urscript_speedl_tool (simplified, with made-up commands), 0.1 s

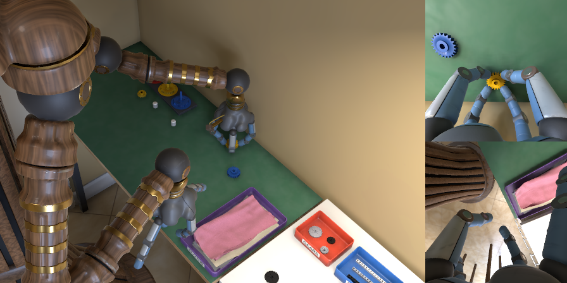R -73 1323 847, -3 100 4, 83 5 -55, 28, tips 0 -24 179, 146 0 157, 0 24 179, -146 0 158. L 110 1499 1314, 0 100 0, -100 0 8, 37, tips 0 29 178, 29 0 179, 0 -28 178, -28 0 179. Base. Camera 2297, 2 75 66, 100 -3 0

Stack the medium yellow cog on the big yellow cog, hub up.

right: speedl(in_tool([0.000, 0.000, 0.000, 0.00, 0.00, 0.00]), a=5)
right: rq_move(218)
right: set_thumb([0.000, 0.000, 0.000])
right: set_index([0.000, 0.000, 0.000])
right: set_middle([0.000, 0.000, 0.000])
right: set_ring([0.000, 0.000, 0.000])
left: speedl(in_tool([-0.018, 0.010, -0.090, 0.00, 0.00, 0.00]), a=5)
left: rq_move(226)
left: set_thumb([0.000, 0.000, 0.000])
left: set_index([0.000, 0.000, 0.000])
left: set_middle([0.000, 0.000, 0.000])
left: set_ring([0.000, 0.000, 0.000])
set_base([0.000, 0.000, 0.00])
